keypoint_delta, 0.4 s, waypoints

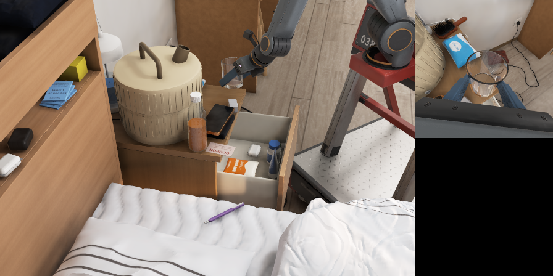R 57 1026 1650, -49 74 46, 77 13 62, 73. Camera 1638, -2 62 79, 100 3 0

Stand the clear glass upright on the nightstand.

R484547483502484530481461527
